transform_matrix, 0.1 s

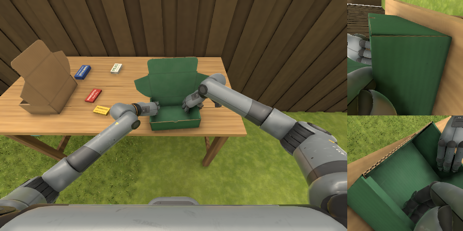R 602 -113 37, 23 -18 -96, -9 98 -20, 42, tips 17 21 123, 26 79 125, 6 81 125, -15 76 121. L 605 121 41, 75 3 -66, -4 100 0, 4, tips 16 -35 124, 24 -55 124, 6 -55 124, -13 -54 121. Base. Head 0 54. Camera 121 0 644, 59 0 -81, 0 -100 0
right matrix: -0.968 -0.089 0.235 0.602 -0.132 0.975 -0.178 -0.113 -0.213 -0.203 -0.956 0.037; gripper: 0.042; thumb: 0.017 0.021 0.123; index: 0.026 0.079 0.125; middle: 0.006 0.081 0.125; ring: -0.015 0.076 0.121
left matrix: -0.662 -0.040 0.749 0.605 -0.024 0.999 0.032 0.121 -0.750 0.003 -0.662 0.041; gripper: 0.004; thumb: 0.016 -0.035 0.124; index: 0.024 -0.055 0.124; middle: 0.006 -0.055 0.124; ring: -0.013 -0.054 0.121
base: 0.000 0.000 0.000
head: 0.002 0.947

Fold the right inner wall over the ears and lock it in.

right matrix: -0.943 -0.087 0.320 0.610 -0.153 0.970 -0.189 -0.112 -0.294 -0.228 -0.928 0.033; gripper: 0.036; thumb: 0.017 0.024 0.122; index: 0.026 0.073 0.125; middle: 0.006 0.078 0.124; ring: -0.015 0.073 0.121
left matrix: -0.651 -0.036 0.758 0.605 -0.022 0.999 0.028 0.122 -0.759 0.001 -0.651 0.035; gripper: 0.000; thumb: 0.020 -0.063 0.112; index: 0.023 -0.043 0.118; middle: 0.006 -0.047 0.121; ring: -0.013 -0.049 0.119
head: -0.001 0.946
